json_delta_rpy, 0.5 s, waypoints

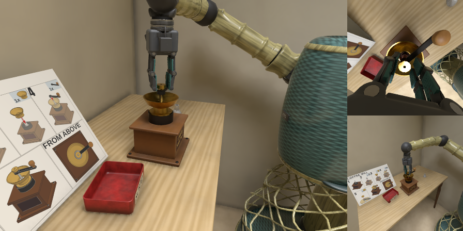R 650 159 229, 0 0 -100, -93 -37 0, 36. Camera 559 778 388, 8 -92 -39, -99 -10 3

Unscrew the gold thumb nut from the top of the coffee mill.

{"arm": {"position": {"x": 0.0, "y": 0.0, "z": 0.3}, "rotation": {"roll": 0.0, "pitch": 0.0, "yaw": -63.5}}}
